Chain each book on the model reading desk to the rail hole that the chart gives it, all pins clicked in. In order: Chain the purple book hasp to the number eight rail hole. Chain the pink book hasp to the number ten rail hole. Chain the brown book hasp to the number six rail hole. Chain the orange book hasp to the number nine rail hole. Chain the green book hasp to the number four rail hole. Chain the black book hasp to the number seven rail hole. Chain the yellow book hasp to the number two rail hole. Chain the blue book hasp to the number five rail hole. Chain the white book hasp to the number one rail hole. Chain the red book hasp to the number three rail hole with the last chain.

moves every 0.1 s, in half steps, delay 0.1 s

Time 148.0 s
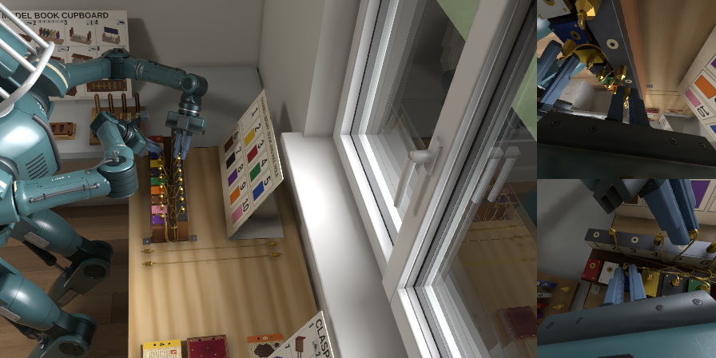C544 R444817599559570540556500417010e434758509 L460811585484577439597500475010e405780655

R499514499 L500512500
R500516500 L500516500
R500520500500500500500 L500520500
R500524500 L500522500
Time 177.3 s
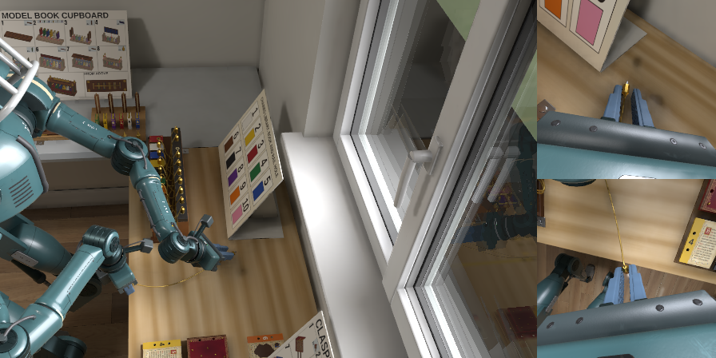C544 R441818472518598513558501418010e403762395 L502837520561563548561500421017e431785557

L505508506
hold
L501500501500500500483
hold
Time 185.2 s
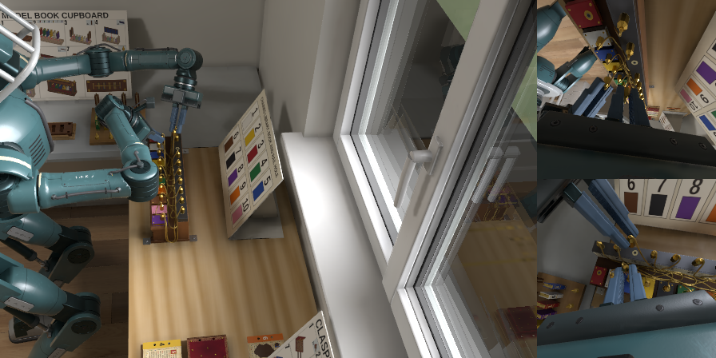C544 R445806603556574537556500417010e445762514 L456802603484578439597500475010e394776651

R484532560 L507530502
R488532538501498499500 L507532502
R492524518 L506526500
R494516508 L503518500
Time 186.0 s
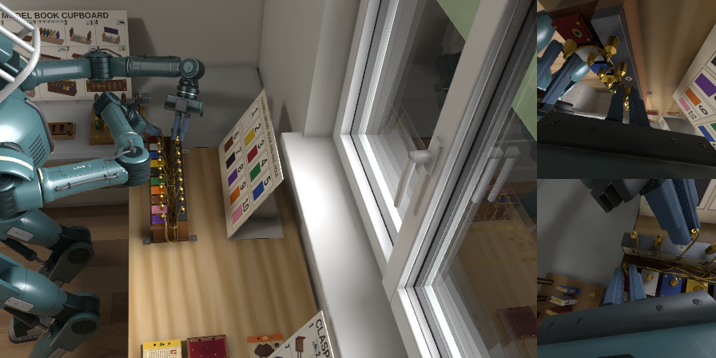C544 R441815618557573539557500418010e439767528 L457810604484578439597500475010e394779650

hold
L500500500
R501500499
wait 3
R499508499501500499500 L500508500499500501500
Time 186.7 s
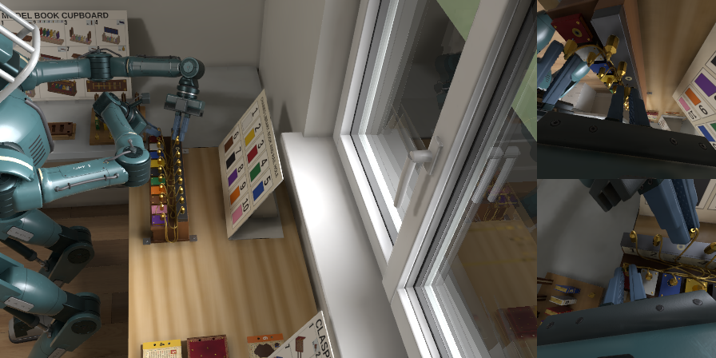C544 R441815618557573539557500418010e439767528 L457810604484578439597500475010e394779650

R499514499502500496500 L500514500496500501500
R499514499 L501514499
R500512500501500499500 L501512499
R500512500 L500514500
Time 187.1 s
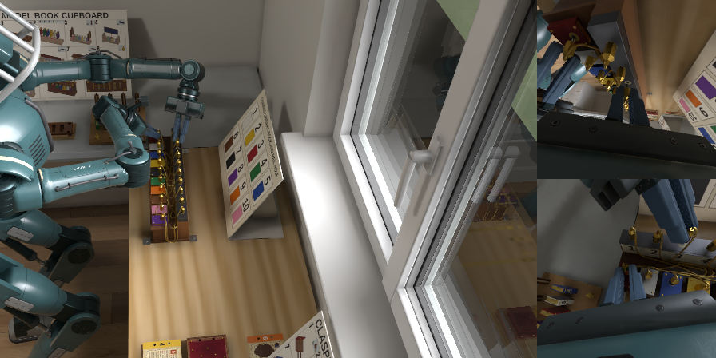C544 R441818617558571540557500418010e439768528 L458812604484577438597500475010e394780649

R500516500 L500516500
R500520500 L500520500e499502501
R501524499 L500524500
R501522499
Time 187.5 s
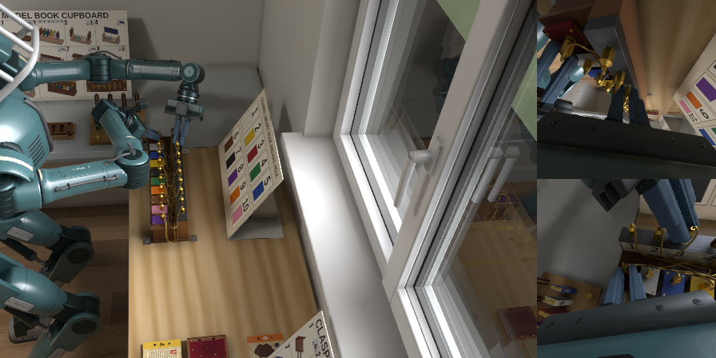C544 R440819618559570541557501418010e439769528 L458813604484576437597499475010e393781649

L501520501
R501518499
hold
hold
R501510499499500501500e499512499
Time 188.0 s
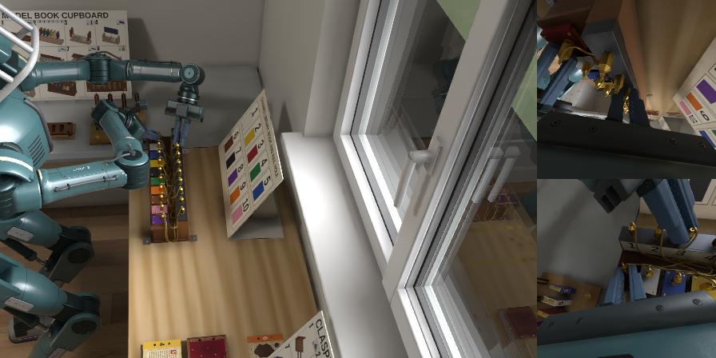C544 R440820618559569541557501418010e438769528 L458815604484576437597499475010e393781649

R501504499499500499500e500506497
hold
R501504499499502501510
R501504499499502501507
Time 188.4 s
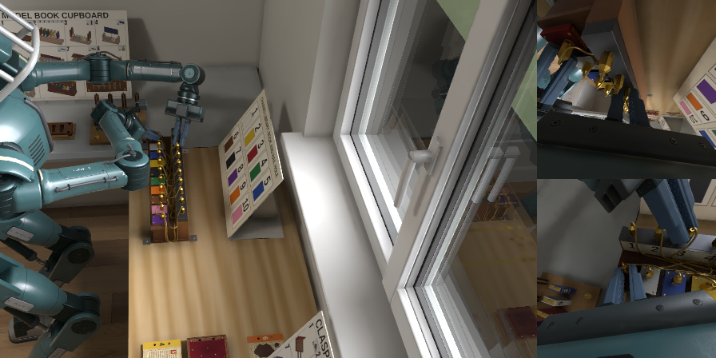C544 R440820618560569541557500418010e438770528 L458815604484576437597500475010e393781649

hold
hold
R501498501
R501494501499500501500
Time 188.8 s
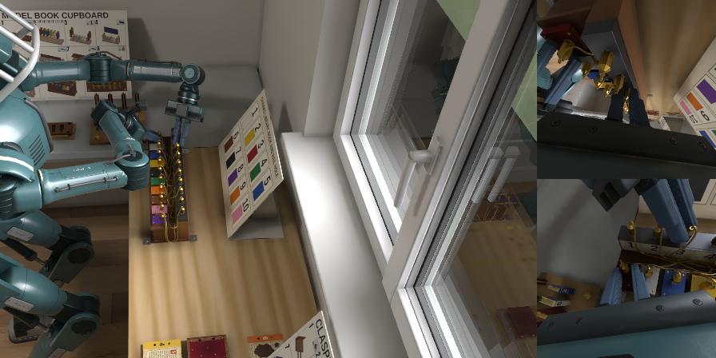C544 R440820617560569541556500417017e438770528 L458815604484576437597500475010e393781649

R503492503498500504500
hold
R501498501499500501500
hold
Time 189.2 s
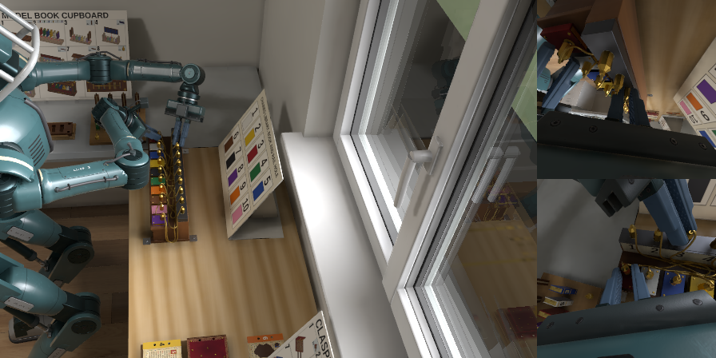C544 R441819618559571540556500417017e438769528 L458815604484576437597500475010e393781649

R501500501500500500483
hold
hold
hold
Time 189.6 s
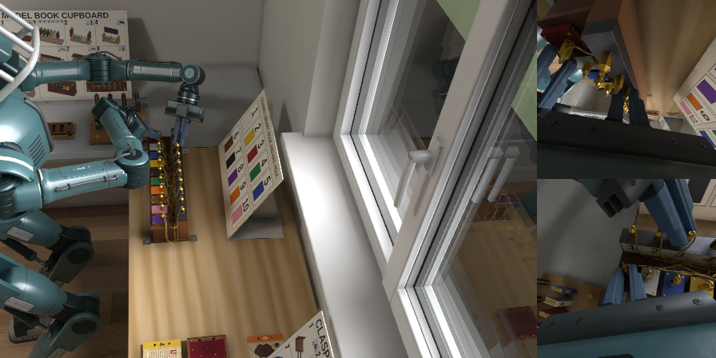C544 R441818618559571540556500417010e438769528 L458815604484576437597500474010e393781649

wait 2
R501508499
R501518499
R501524499
hold
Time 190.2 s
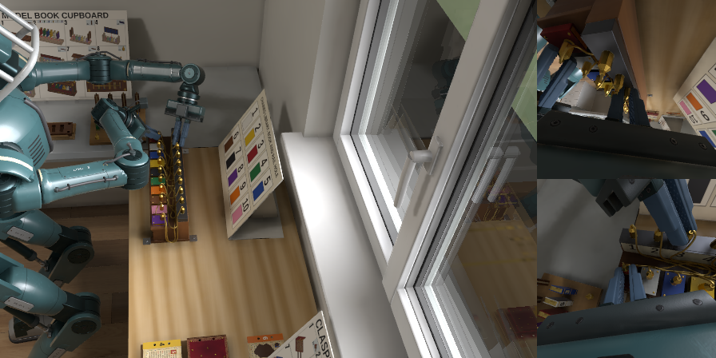C544 R441819618559569541556500417010e438770528 L458815604484576437597499475010e393781649

R503516500
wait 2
R501508499 L500508503
R501504499497500503510 L500504503503500500510
R501502499497500503507 L500502503503500500507
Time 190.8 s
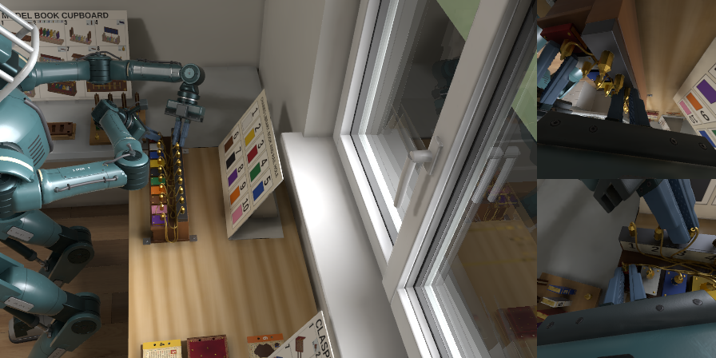C544 R441820618559570541556500417010e438770528 L458815604484576437597499475010e393781649

L500500500
hold
L500500500
R496494498 L501492504
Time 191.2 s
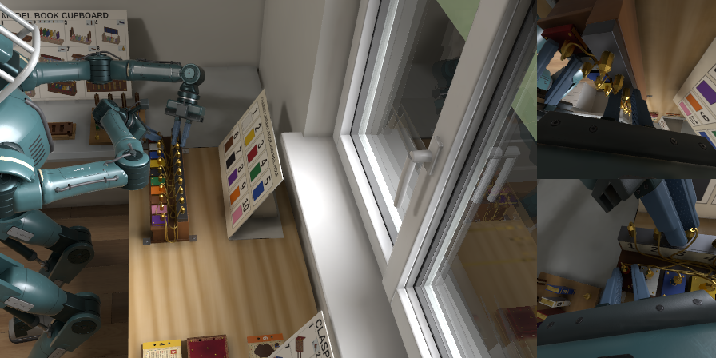C544 R441820618559571540556500417017e438770528 L458815604484577438597500475017e393781649

R490482495 L502480509
R482458489 L505458520503504497500
R475438482500500500514 L506438527508512490515
R470422470 L505422536517522482500
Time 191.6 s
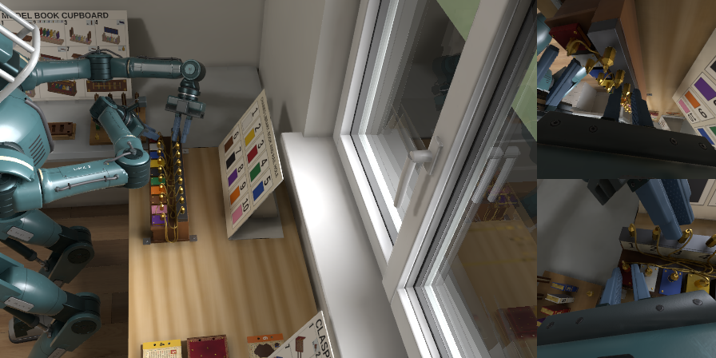C544 R439816616558571540556500417017e439768528 L458811606484577439596500474017e394779650

R472416460499500501529e514464479 L505420541523532474531
R482426444494500505500 L502432544527538470500e504432513
R491444430494500508528 L498450545530542468530e492436521
R497458419492500510500 L496464547532544466500e483454523
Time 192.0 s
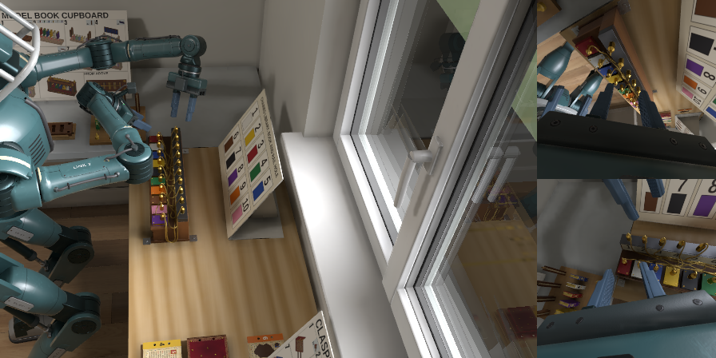C544 R433799608557572539556500417047e442760523 L459795614486588454588489453045e396766651

R500466414491500511528 L496468544532544463530e477466526
R502468412491500511500 L496470544532544463500
R503468414492500512527 L496470544533544465529
R505470412492502512500 L498470542532544466500
